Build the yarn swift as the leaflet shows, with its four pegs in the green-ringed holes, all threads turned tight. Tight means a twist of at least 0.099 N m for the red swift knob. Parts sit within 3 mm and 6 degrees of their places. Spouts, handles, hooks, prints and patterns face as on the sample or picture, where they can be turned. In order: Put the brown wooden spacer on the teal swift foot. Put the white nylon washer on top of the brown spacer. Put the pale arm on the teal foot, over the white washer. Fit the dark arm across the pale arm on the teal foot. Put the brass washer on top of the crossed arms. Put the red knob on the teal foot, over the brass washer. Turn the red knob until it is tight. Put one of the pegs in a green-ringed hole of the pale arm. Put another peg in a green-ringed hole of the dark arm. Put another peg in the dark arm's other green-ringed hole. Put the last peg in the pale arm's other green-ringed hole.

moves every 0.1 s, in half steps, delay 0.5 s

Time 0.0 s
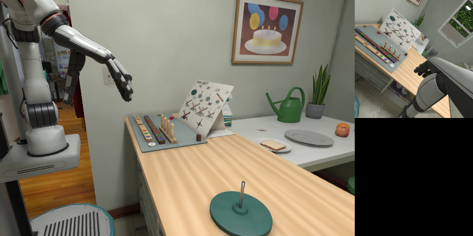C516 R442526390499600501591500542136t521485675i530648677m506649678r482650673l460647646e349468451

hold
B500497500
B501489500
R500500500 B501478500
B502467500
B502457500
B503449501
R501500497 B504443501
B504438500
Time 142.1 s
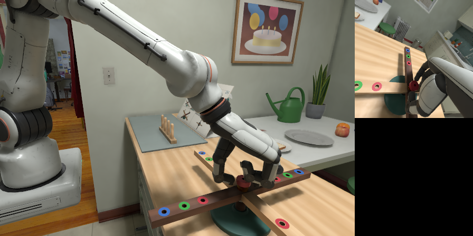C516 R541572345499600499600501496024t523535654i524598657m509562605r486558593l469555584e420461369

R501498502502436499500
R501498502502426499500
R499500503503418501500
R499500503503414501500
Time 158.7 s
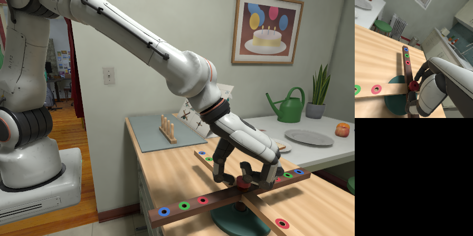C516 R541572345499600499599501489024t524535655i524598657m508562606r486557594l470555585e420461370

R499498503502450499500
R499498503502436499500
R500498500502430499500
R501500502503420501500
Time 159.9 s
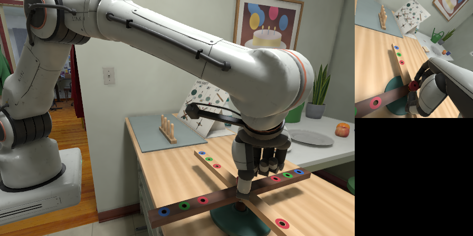C516 R542572346501600500528500596024t524535655i524598657m508562606r486557594l470555585e446482353

Ri500499499
R498498501500512500500t500499499i501498498
R497498499500544500500t500501498i501496497m500500497r500500497l500501497
R497498499500574500500t500504498i501493497m500499495r500500496l501500496
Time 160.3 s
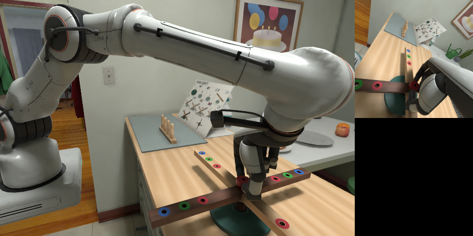C516 R542572346500600501510499600016t525540655i524593657m508562606r486557594l470555585e451488352

R495496498499586498500r500500496l501501496
R495494498499590496500t501506499i501493499m500500495r500500496l501501496
R495494498497588497500m501500495r500500496l501501496
R496496499497582497500r500501496
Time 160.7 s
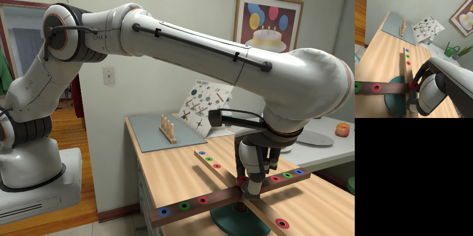C516 R542572346499600501524500597015t524540654i525591656m509562605r486557593l470555584e448484352

R494496500499574496500m500500496r500501496l500501497
R494496500499562496500m500500496r500501496l500501497
R496496499497550499500i501493497m500500496r500501496l500501497
R496498499497542499500m500501496r500501497l500501497
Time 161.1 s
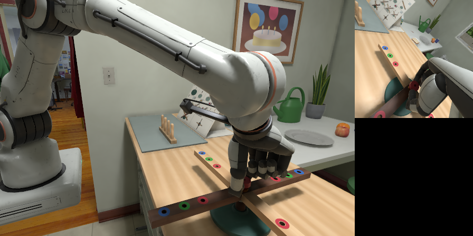C516 R542572346498600501578501562013t524541654i525590657m509561598r486557587l470557579e433470359

R496498501497538499500
R494498502497538499500t500506498m500502498r499502498l500501498
R494498502498538501500
R496498501498534501500
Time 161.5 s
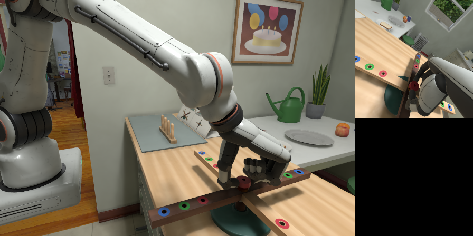C516 R542572345499600501598501519013t525541654i525590657m509561593r486558583l470558575e423463366

R496498501498532501500m500501499r500502499
R496498501498534501500
R496498501498534501500
R496498501498532501500
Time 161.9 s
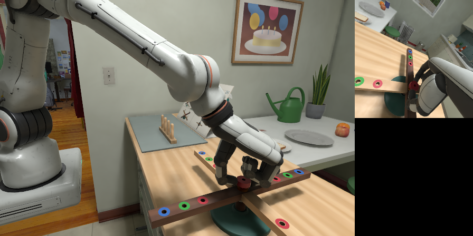C516 R542572345499600501599501490014t525541654i525590657m509563590r486560580l469559572e420461370

R496498501496534501500
R496498501496540501500
R496498501498546501500
R496498501498548501500
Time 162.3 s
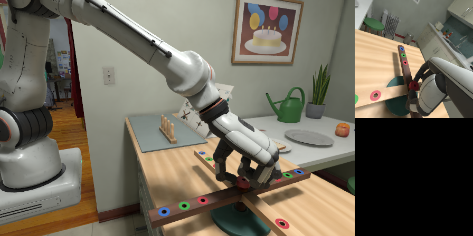C516 R541572345500600502594501465015t524541654i525590657m509564589r486561579l469559572e419460372

R496498501498552501500
R496498501498566501500
R497498503498582501500
R497496503497592503500
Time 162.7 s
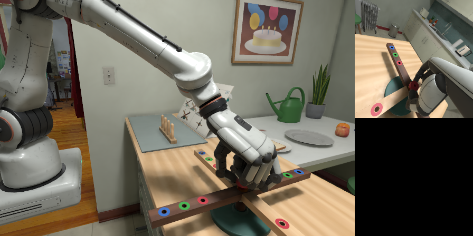C516 R541572345500600501580501439015t524541654i525590657m509564589r486561579l469559572e420461374

R499496503497594503500
R499498503499592503500
R499498503499592503500
R499498503499590503500
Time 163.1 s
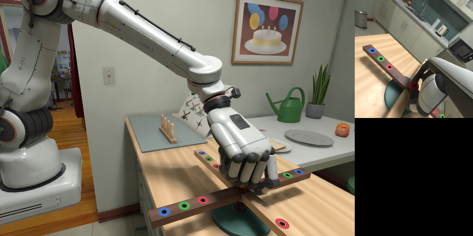C516 R541572345501600501541501409015t525541654i525589657m509564589r486561579l469559572e428464377

R499498503501582502500
R499498503503578501500
R501498502503560501500
R501498502501528502500
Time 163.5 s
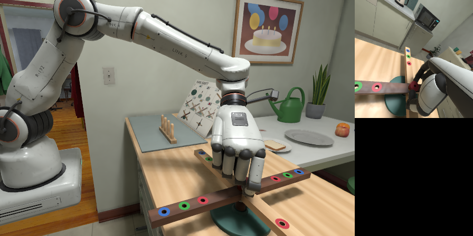C516 R541572346500600500471500404015t524541655i525589657m509564589r486561579l469559572e446477379

hold
hold
hold
Rt502506498
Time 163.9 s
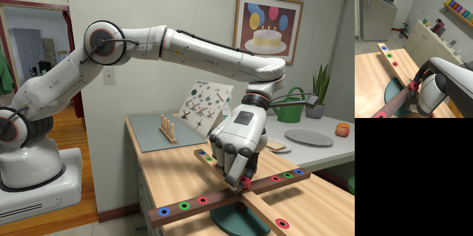C516 R541572346500600500425500434015t524541654i525590657m509564589r486561579l469559572e460492376

hold
hold
Rt501503499i500497499
R498498501t499500500i500499500
Rt499499500i500501500
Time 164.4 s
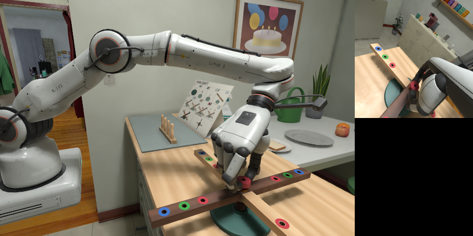C516 R541572346499600500423499436015t524541654i525590657m509564589r486561579l469559572e461494376

R497498499500494500500t499498500i500501500
R497498499500468500500t500497500i500502500
R497498499500438500500t500497500i500503500
R496496499500422500500t500495500i499507499m500498506r500498505l501498505
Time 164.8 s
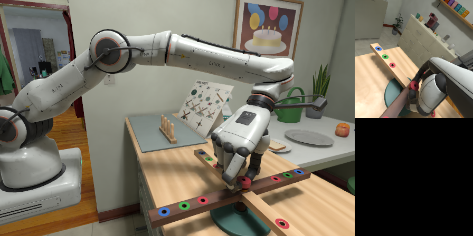C516 R541572346499600500423499436015t524541654i524590657m509564589r486561579l469559572e461494376

R496496499500418500500t500497500i499505499m500499508l500498505
R497496499499414498500m500499508r500497509l501497508
R497496499499412498500m500500509r500499506l501498506
R496494499501410497500m500500508r500500505l500500504
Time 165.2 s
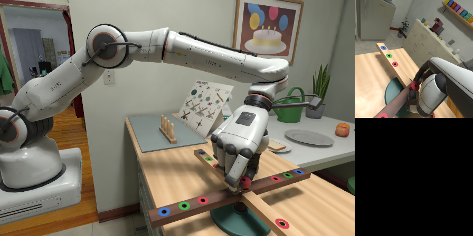C516 R541572346499600500440499420019t523538655i524593657m509564589r486561579l469559572e456487378

R497496499501408497500m500500506r500500503l500500502
R497496499501410496500r500500503l500500503
R498496501501420496500
R497496499501428497500m500500501r500499502l501500502
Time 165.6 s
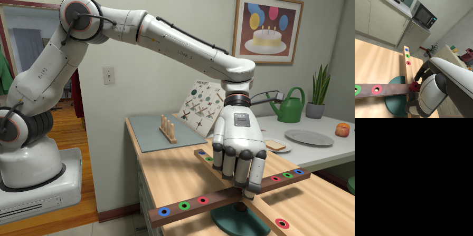C516 R541572345498600500501500400024t523535655i524598656m509562599r486558588l470556580e440471379

R499496498501438497500
R499496498501452497500r500499501
R497496499501462497500
R499496498501466497500
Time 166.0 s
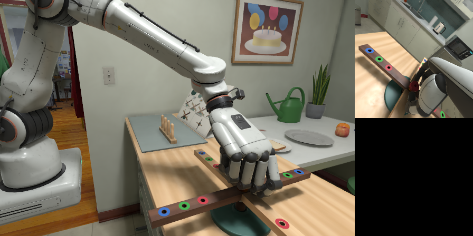C516 R541572346499600500562501422024t524535655i524598656m509562605r486558592l469556584e424463376

R499498498501468497500
R499500498501466497500
R497498499500466500500
R497498499500468500500
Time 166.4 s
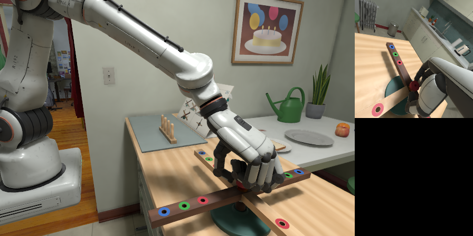C516 R541572346499600500587501451024t524535655i524598656m509562605r486557593l470556584e420461374

R500498500502468499500
R500498500502468499500
R500498500502468499500
R498498501502466499500
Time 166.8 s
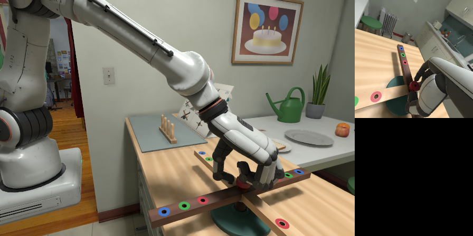C516 R541572345499600499597501475024t524535655i524598656m509562605r486557593l470556584e419461372

R498498501502460499500
R500498500502454499500
R500498500504450499500
R500498500504458499500t501505500i501496500
